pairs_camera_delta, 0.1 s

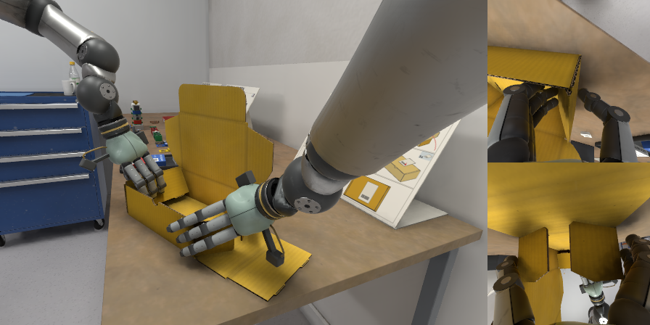R -45 115 516, -57 37 73, -72 20 -67, 126, tips 0 -89 137, 23 89 137, 0 86 139, -23 97 134. L -229 68 628, 30 89 35, -72 -4 70, 30, tips 0 23 144, 23 -27 146, 0 -24 146, -23 -24 146. Base. Camera 310, 3 -95 -31

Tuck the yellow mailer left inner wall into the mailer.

R: position x=+0 y=+2 z=+1 rotation rx=+0.2 ry=-0.1 rz=-0.3 thumb thumb_x=+0 thumb_y=+1 thumb_z=+1 index index_x=+0 index_y=+0 index_z=+0 middle middle_x=-1 middle_y=+0 middle_z=+0 ring ring_x=+0 ring_y=-3 ring_z=+3 | L: position x=-3 y=+0 z=+3 rotation rx=-1.4 ry=+0.9 rz=-1.2 grip=-7 thumb thumb_x=+0 thumb_y=-4 thumb_z=-1 index index_x=+0 index_y=+5 index_z=-1 middle middle_x=+0 middle_y=+3 middle_z=+0 ring ring_x=+0 ring_y=+2 ring_z=+0 | base forward=+0 left=+0 turn_left=+0.0
